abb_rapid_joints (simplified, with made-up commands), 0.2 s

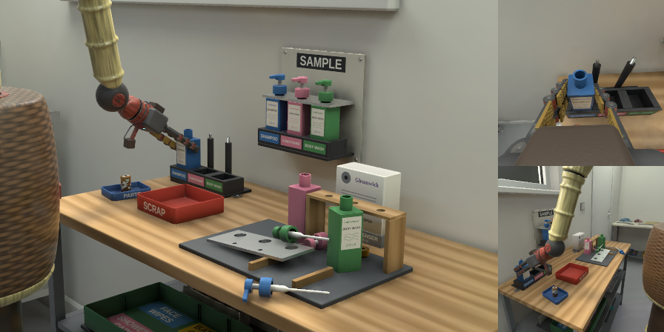R joints -46 55 28 79 41 -41 -14, 660 483 105, 79 21 -57, 26 -97 0, 50. Torso joints 420. Base. Camera -69 -1326 517, 44 87 -23, 89 -45 1
MoveAbsJ [-46.0,54.7,27.9,78.8,40.9,-40.6,-14.3], v10, fine, tool0;
g_MoveTo 49.9;
Set_torso [419.5];
Set_base [0.0,0.0,0.0];

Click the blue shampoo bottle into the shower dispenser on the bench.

MoveAbsJ [-46.1,54.4,27.9,79.1,41.1,-40.7,-14.5], v40, fine, tool0;
g_MoveTo 64.2;
